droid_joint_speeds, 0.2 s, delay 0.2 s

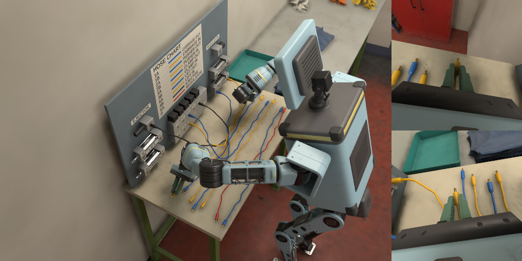R joints 114 30 -118 92 63 -104 -33, 532 -330 66, 11 -75 -65, -99 -13 -1, 12. L joints 115 37 -124 85 63 -97 -38, 539 426 50, 2 77 -64, 100 -2 0, 12. Torso joints 453. Base. Camera -133 1167 1489, 40 -56 -72, -85 -53 -6

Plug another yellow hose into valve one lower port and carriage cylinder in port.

[0.28, -0.08, 0.21, 0.31, -0.04, 0.02, -0.28, 1.00, 0.14, 0.17, -0.11, 0.38, -0.38, 0.25, -0.27, 1.00, 0.000, 0.000, 0.000, 0.00]
